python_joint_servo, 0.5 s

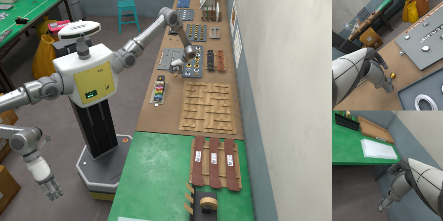R joints 7 96 -10 134 63 -59 56, 518 -426 191, 0 0 -100, 100 0 0, 104, tips 9 -10 133, 25 112 135, 7 113 135, -11 113 131. L joints 9 120 -99 90 -31 61 -25, 27 685 28, 0 -1 -100, 72 70 -1, 17, tips 16 -28 122, 17 -74 124, 7 -47 80, -11 -44 72. Torso joints 657. Base. Camera 1272 -376 1139, -58 45 -68, 62 78 -2
right.servo_j([0.124, 1.682, -0.175, 2.347, 1.091, -1.030, 0.970])
right.gripper.move(0.104)
right.move_thumb(0.009, -0.010, 0.133)
right.move_index(0.025, 0.112, 0.135)
right.move_middle(0.007, 0.113, 0.135)
right.move_ring(-0.011, 0.113, 0.131)
left.servo_j([0.153, 2.088, -1.727, 1.573, -0.541, 1.062, -0.430])
left.gripper.move(0.017)
left.move_thumb(0.016, -0.028, 0.122)
left.move_index(0.017, -0.074, 0.124)
left.move_middle(0.007, -0.047, 0.080)
left.move_ring(-0.011, -0.044, 0.072)
torso.move(0.657)
base.move(0.000, 0.000, 0.000)

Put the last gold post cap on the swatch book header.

right.servo_j([0.125, 1.682, -0.176, 2.348, 1.090, -1.032, 0.970])
left.servo_j([0.146, 2.051, -1.730, 1.560, -0.541, 1.030, -0.420])
left.gripper.move(0.016)
left.move_index(0.017, -0.073, 0.124)
left.move_middle(0.006, -0.047, 0.080)
